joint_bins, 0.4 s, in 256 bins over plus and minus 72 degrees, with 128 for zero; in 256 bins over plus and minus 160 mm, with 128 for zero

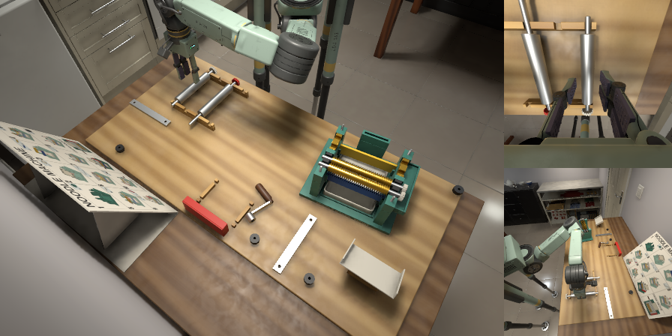R joints -4 111 72 122 63 94 -92, 400 -328 88, 0 0 -100, -50 -87 -1, 40. Torso joints 588. Base. Camera 1196 -12 795, -54 -9 -83, -12 99 -3

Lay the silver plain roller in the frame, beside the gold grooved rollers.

128 127 129 129 129 127 128 84 128 128 128 128
